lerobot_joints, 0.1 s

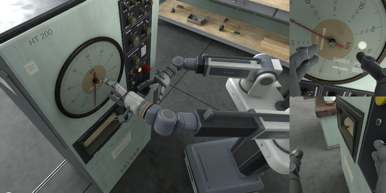R joints 20 86 21 66 -55 13, 654 -191 1087, 77 52 -37, 54 -84 -4, 126, tips 0 -75 146, 12 74 147, -12 74 147. L joints -1 105 210 75 -46 122, 833 -19 1371, 71 -71 0, 14 14 98, 69, tips 0 44 146, 12 -43 146, -12 -43 146. Torso joints 701. Camera 777 457 1906, -10 -61 -79, -99 15 0
{"right_j1.pos": 19.5, "right_j2.pos": 85.7, "right_j3.pos": 20.9, "right_j4.pos": 66.5, "right_j5.pos": -54.5, "right_j6.pos": 13.1, "right_grip.pos": 100, "right_thumb_x.pos": 0.0, "right_thumb_y.pos": -74.9, "right_thumb_z.pos": 145.6, "right_index_x.pos": 11.5, "right_index_y.pos": 73.6, "right_index_z.pos": 146.7, "right_middle_x.pos": -11.5, "right_middle_y.pos": 73.6, "right_middle_z.pos": 146.7, "left_j1.pos": -1.5, "left_j2.pos": 104.8, "left_j3.pos": 210.1, "left_j4.pos": 75.4, "left_j5.pos": -45.5, "left_j6.pos": 122.0, "left_grip.pos": 55, "left_thumb_x.pos": 0.0, "left_thumb_y.pos": 43.8, "left_thumb_z.pos": 145.7, "left_index_x.pos": 11.5, "left_index_y.pos": -42.8, "left_index_z.pos": 146.3, "left_middle_x.pos": -11.5, "left_middle_y.pos": -42.8, "left_middle_z.pos": 146.3, "t1.pos": 700.5}

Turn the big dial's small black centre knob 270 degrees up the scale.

{"right_j1.pos": 19.5, "right_j2.pos": 85.7, "right_j3.pos": 21.0, "right_j4.pos": 66.5, "right_j5.pos": -54.5, "right_j6.pos": 13.1, "right_grip.pos": 100, "right_thumb_x.pos": 0.0, "right_thumb_y.pos": -74.9, "right_thumb_z.pos": 145.6, "right_index_x.pos": 11.5, "right_index_y.pos": 73.6, "right_index_z.pos": 146.8, "right_middle_x.pos": -11.5, "right_middle_y.pos": 73.6, "right_middle_z.pos": 146.8, "left_j1.pos": -1.9, "left_j2.pos": 104.6, "left_j3.pos": 213.6, "left_j4.pos": 75.4, "left_j5.pos": -45.1, "left_j6.pos": 121.8, "left_grip.pos": 48, "left_thumb_x.pos": 0.0, "left_thumb_y.pos": 36.8, "left_thumb_z.pos": 145.7, "left_index_x.pos": 11.5, "left_index_y.pos": -34.8, "left_index_z.pos": 146.3, "left_middle_x.pos": -11.5, "left_middle_y.pos": -34.8, "left_middle_z.pos": 146.3, "t1.pos": 700.5}
